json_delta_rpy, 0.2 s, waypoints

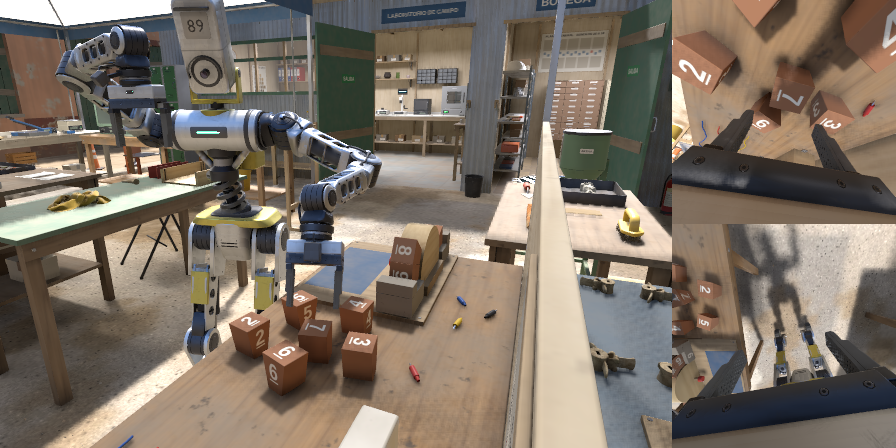R 427 8 409, 0 0 -100, 0 -100 0, 110. L 561 429 115, 44 3 -90, -8 100 0, 82. Base. Camera 1284 630 507, -93 -20 -30, -20 98 -1

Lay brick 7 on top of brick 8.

{"right": {"position": {"x": -0.1, "y": 0.1, "z": 0.2}}, "left": {"position": {"x": 2.8, "y": -0.1, "z": -12.2}, "rotation": {"roll": -0.1, "pitch": -1.6, "yaw": -3.0}}, "base": {"forward": 0.2, "left": 0.0, "turn_left": 0.0}}
